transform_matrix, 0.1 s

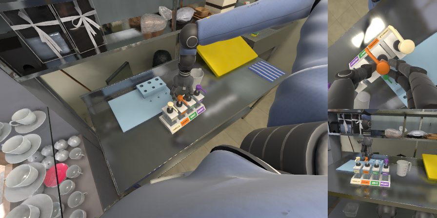R 566 -343 219, 1 0 -100, 52 86 1, 26, tips 0 -25 176, 15 23 178, -15 24 178. Head -24 53. Camera 123 -38 807, 55 -24 -80, -40 -92 0
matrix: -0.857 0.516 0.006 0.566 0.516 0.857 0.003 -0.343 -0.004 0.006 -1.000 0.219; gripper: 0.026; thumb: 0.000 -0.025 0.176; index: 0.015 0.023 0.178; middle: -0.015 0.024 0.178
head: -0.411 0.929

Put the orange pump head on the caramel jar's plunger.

matrix: -0.857 0.516 0.006 0.566 0.516 0.857 0.005 -0.343 -0.003 0.007 -1.000 0.215; gripper: 0.011; thumb: 0.000 -0.013 0.171; index: 0.015 0.012 0.175; middle: -0.015 0.014 0.175
head: -0.410 0.928
